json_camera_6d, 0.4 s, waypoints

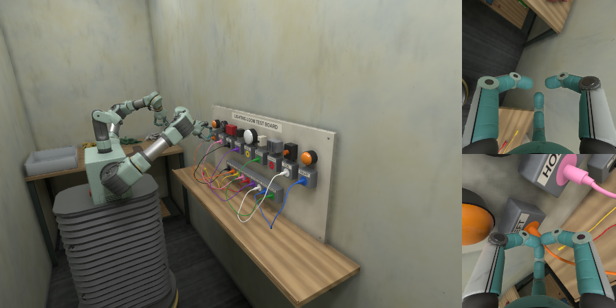R -127 -96 1579, 65 53 54, -58 81 -9, 1, tips 0 -6 129, 10 5 132, -8 5 133. L -478 -213 1840, 4 59 81, -1 -81 59, 23, tips 0 19 133, 16 -10 132, -17 -10 133. Base. Camera 640, -4 -95 -31
{"right": {"position": [-0.127, -0.096, 1.579], "rotation": [0.488, 0.259, -0.834, -0.582, 0.809, -0.089], "gripper": 0.001, "thumb": [0.000, -0.006, 0.129], "index": [0.010, 0.005, 0.132], "middle": [-0.008, 0.005, 0.133]}, "left": {"position": [-0.478, -0.213, 1.840], "rotation": [-0.999, 0.030, 0.032, -0.005, -0.810, 0.587], "gripper": 0.023, "thumb": [0.000, 0.019, 0.133], "index": [0.016, -0.010, 0.132], "middle": [-0.017, -0.010, 0.133]}, "base": [0.000, 0.000, 0.000]}

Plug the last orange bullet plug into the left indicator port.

{"right": {"position": [-0.128, -0.092, 1.578], "rotation": [0.487, 0.259, -0.834, -0.580, 0.810, -0.088], "gripper": 0.000, "thumb": [0.000, -0.003, 0.127], "index": [-0.002, -0.001, 0.124], "middle": [0.004, -0.002, 0.124]}, "left": {"position": [-0.477, -0.213, 1.840], "rotation": [-0.999, 0.029, 0.032, -0.005, -0.810, 0.586], "gripper": 0.023, "thumb": [0.000, 0.020, 0.133], "index": [0.016, -0.010, 0.132], "middle": [-0.017, -0.010, 0.133]}, "base": [0.001, 0.000, 0.000]}
